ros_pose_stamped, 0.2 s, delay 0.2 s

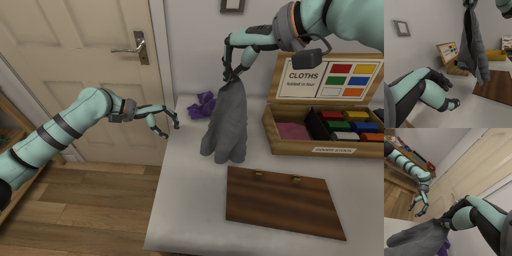R 488 -36 371, 14 21 -97, 54 80 25, 0, tips 13 35 105, 19 40 105, 4 37 105. L 508 107 173, -29 -59 -76, -74 64 -21, 29, tips 13 -19 105, 18 -60 106, 3 -61 106. Base. Head 5 38. Camera 159 8 564, 68 7 -73, 9 -100 -1
right_pose: {position: {x: 0.4876, y: -0.0362, z: 0.3709}, orientation: {x: 0.292, y: 0.948, z: 0.123, w: 0.037}}
right_gripper: {position: 0.0000}
right_thumb: {thumb_x: 0.0130, thumb_y: 0.0355, thumb_z: 0.1048}
right_index: {index_x: 0.0188, index_y: 0.0399, index_z: 0.1048}
right_middle: {middle_x: 0.0042, middle_y: 0.0368, middle_z: 0.1053}
left_pose: {position: {x: 0.5078, y: 0.1071, z: 0.1733}, orientation: {x: 0.357, y: -0.866, z: 0.231, w: 0.261}}
left_gripper: {position: 0.0291}
left_thumb: {thumb_x: 0.0129, thumb_y: -0.0187, thumb_z: 0.1046}
left_index: {index_x: 0.0177, index_y: -0.0600, index_z: 0.1056}
left_middle: {middle_x: 0.0035, middle_y: -0.0607, middle_z: 0.1056}
base: {forward: 0.0000, left: 0.0000, turn_left: 0.000}
head: {pan: 0.088, tilt: 0.664}

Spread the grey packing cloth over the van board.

right_pose: {position: {x: 0.4875, y: -0.0361, z: 0.3709}, orientation: {x: 0.292, y: 0.948, z: 0.123, w: 0.037}}
right_gripper: {position: 0.0002}
right_thumb: {thumb_x: 0.0167, thumb_y: 0.0634, thumb_z: 0.0899}
right_index: {index_x: 0.0143, index_y: 0.0213, index_z: 0.0946}
right_middle: {middle_x: 0.0049, middle_y: 0.0282, middle_z: 0.0991}
left_pose: {position: {x: 0.5058, y: 0.0890, z: 0.1730}, orientation: {x: 0.368, y: -0.810, z: 0.254, w: 0.380}}
left_gripper: {position: 0.0293}
left_thumb: {thumb_x: 0.0130, thumb_y: -0.0183, thumb_z: 0.1046}
left_index: {index_x: 0.0177, index_y: -0.0602, index_z: 0.1056}
left_middle: {middle_x: 0.0035, middle_y: -0.0609, middle_z: 0.1057}
base: {forward: 0.0000, left: -0.0001, turn_left: 0.000}
